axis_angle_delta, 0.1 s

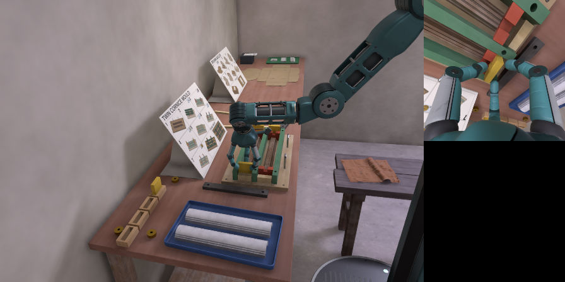R 544 12 81, 0 0 -100, -1 100 0, 41, tips 0 -23 152, 27 16 152, -28 16 152. Base. Camera 344 950 701, 29 -83 -47, -95 -29 -8

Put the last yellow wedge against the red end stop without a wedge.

position: 0.0 0.0 1.1; gripper: 4.1; thumb: 0.0 0.0 0.0; index: 0.0 0.0 0.0; middle: 0.0 0.0 0.0
base: 0.0 0.0 0.0
